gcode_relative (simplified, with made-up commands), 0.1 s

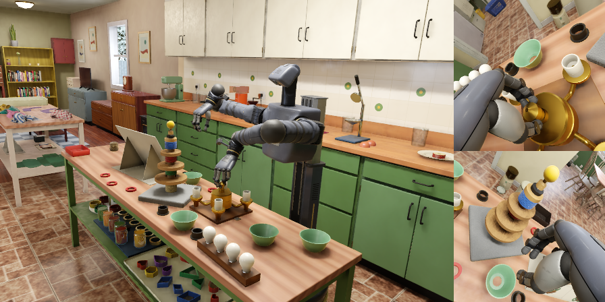R 429 -211 321, 0 0 -100, 98 21 0, 25, tips 15 27 125, 24 66 125, 6 67 125, -10 41 66, -22 39 59. L 452 110 129, 0 0 -100, -87 -49 0, 25, tips 15 -26 125, 24 -65 126, 6 -66 126, -10 -41 66, -21 -39 59. Base. Camera 1037 1418 663, -41 -88 -26, -91 41 3

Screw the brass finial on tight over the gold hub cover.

T1 G91 G1 X0.0 Y0.0 Z0.0 A0.0 B0.0 C0.0 S24.4
T2 G91 G1 X0.5 Y0.1 Z-0.8 A0.0 B0.0 C-9.8 S9.1
